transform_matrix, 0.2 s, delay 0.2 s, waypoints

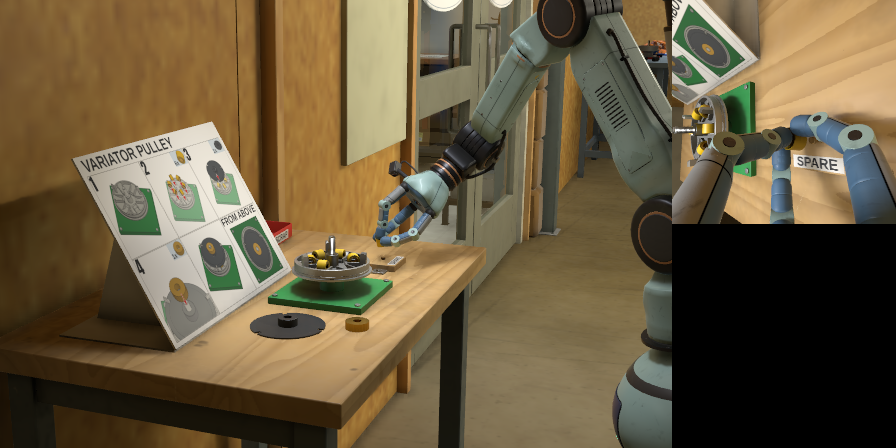R 486 -90 58, 55 56 -62, -43 -45 -78, 6, tips 0 -1 142, 16 6 145, -15 6 145. Base. Camera -123 1498 486, 39 -89 -23, -92 -40 0
matrix: 0.715 -0.432 0.550 0.486 -0.699 -0.445 0.560 -0.090 0.003 -0.785 -0.620 0.058; gripper: 0.006; thumb: 0.000 -0.001 0.142; index: 0.016 0.006 0.145; middle: -0.015 0.006 0.145
base: 0.000 0.000 0.000

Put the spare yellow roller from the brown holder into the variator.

matrix: 0.732 -0.497 0.465 0.499 -0.680 -0.562 0.471 -0.081 0.027 -0.661 -0.750 0.064; gripper: 0.000; thumb: 0.000 0.001 0.141; index: 0.004 0.002 0.139; middle: -0.002 0.002 0.139
